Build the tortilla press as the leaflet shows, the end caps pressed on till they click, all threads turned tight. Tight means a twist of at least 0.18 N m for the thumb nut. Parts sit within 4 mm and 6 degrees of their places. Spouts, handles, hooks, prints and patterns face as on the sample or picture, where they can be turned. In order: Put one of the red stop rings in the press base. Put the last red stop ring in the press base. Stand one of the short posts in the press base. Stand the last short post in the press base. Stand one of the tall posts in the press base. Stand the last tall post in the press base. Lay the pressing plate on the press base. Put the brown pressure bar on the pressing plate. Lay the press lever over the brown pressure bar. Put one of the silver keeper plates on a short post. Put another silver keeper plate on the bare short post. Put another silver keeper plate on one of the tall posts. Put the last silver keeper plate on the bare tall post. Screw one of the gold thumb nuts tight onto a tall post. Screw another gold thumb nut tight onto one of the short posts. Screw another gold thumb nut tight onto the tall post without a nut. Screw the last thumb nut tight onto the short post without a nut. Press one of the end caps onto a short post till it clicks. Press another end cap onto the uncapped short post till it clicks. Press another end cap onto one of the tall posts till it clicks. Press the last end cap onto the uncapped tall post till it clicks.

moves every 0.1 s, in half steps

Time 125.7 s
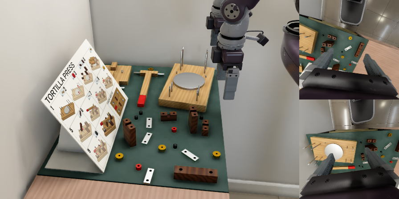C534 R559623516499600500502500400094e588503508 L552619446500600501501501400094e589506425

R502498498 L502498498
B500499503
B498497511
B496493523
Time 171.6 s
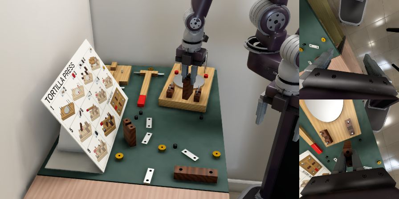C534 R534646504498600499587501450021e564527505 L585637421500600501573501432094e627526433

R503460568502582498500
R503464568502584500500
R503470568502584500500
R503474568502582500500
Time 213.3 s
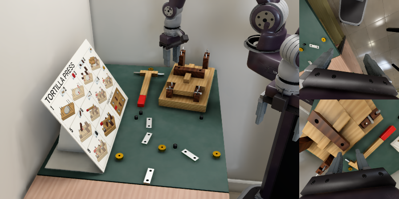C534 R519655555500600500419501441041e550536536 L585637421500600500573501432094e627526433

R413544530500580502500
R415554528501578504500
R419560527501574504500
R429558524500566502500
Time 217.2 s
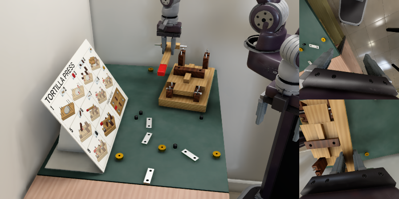C534 R520645561498600500402498520027e554533538 L585637421500600501573500432094e627526433

R592488494500508498500
R592492492498508498500
R588496492498508498500
R572512494500506500500
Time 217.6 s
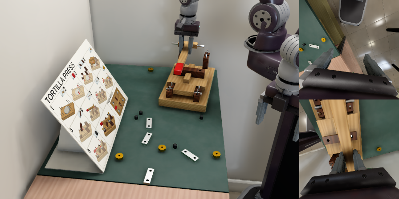C534 R538645560499600500403499525027e564528537 L585637421500600500573501432094e627526433

R556528494500504500500
R532534496
R512530498500502498500
R504518497
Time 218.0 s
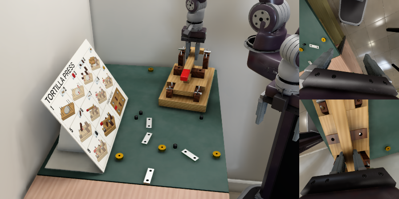C534 R543652560499600500404499527027e564530540 L585637421500600500573501432094e627526433

hold
hold
hold
hold
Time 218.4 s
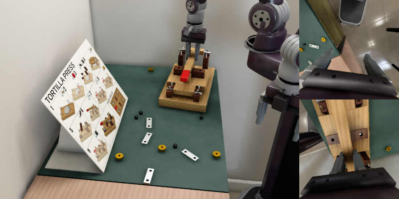C534 R543652559499600500404499527027e564531541 L585637421500600501573501432094e627526433

hold
R500500500498500500500
R500504500
R502506500
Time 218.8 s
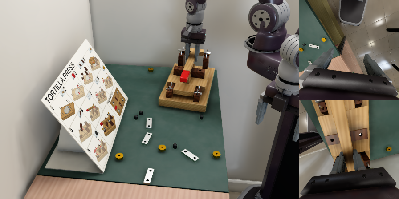C534 R543653559499600499404500527027e563532541 L585637421500600500573501432094e627526433

R502506500
R502508500
R502510498
R502512498
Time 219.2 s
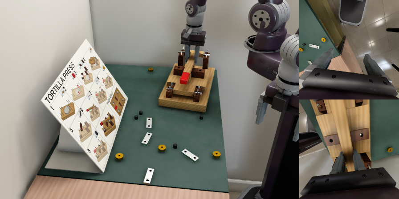C534 R543655560499600499404499527027e562533542 L585637421500600500573501432094e627526433

R502512498
R502508500
hold
hold
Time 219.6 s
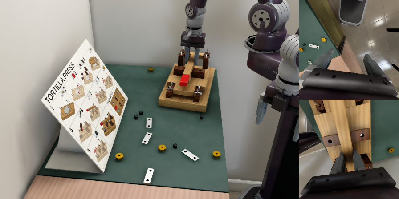C534 R543657560499600499404499527027e561535543 L585637421500600500573501432094e627526433

R502498498
hold
hold
R502498498
R501498496
